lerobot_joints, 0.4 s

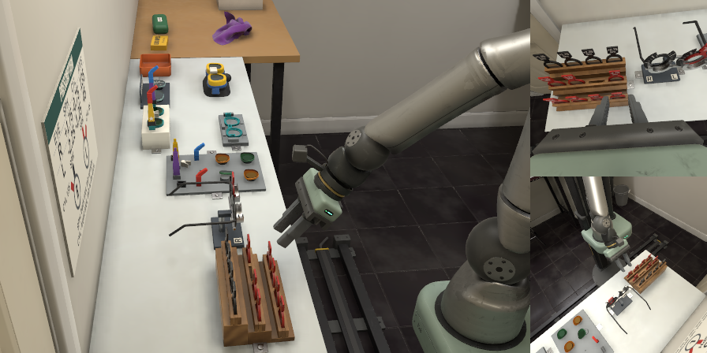R joints 31 -8 2 145 65 19 93, 401 -123 95, 62 0 -79, -1 -100 0, 34. Torso joints 476. Camera 575 708 766, -14 -83 -54, -99 14 3
{"j1.pos": 30.7, "j2.pos": -8.5, "j3.pos": 1.8, "j4.pos": 145.5, "j5.pos": 64.9, "j6.pos": 19.2, "j7.pos": 93.3, "grip.pos": 31, "t1.pos": 476.3}

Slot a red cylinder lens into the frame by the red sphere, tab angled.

{"j1.pos": 29.9, "j2.pos": -8.0, "j3.pos": 1.7, "j4.pos": 146.0, "j5.pos": 67.4, "j6.pos": 18.5, "j7.pos": 91.2, "grip.pos": 31, "t1.pos": 476.3}
